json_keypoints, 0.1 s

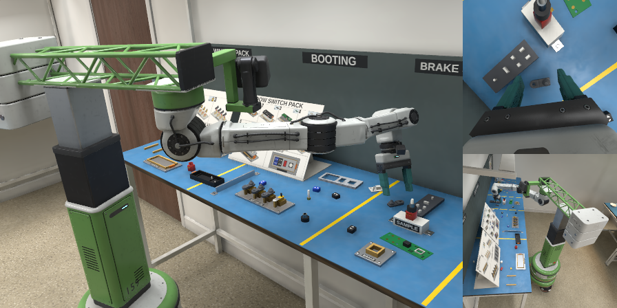R 832 412 915, 24 -27 -93, -75 -67 0, 68. Base. Camera 1060 -894 1581, -51 78 -37, 86 51 -10
{"arm": {"points": [803.4, 443.8, 1026.6, 865.0, 441.1, 914.6, 799.1, 382.3, 914.6]}, "base": [0.0, 0.0, 0.000]}

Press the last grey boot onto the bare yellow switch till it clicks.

{"arm": {"points": [802.7, 443.6, 1019.9, 865.1, 441.2, 908.3, 799.4, 382.2, 907.8]}, "base": [0.1, 0.0, 0.001]}
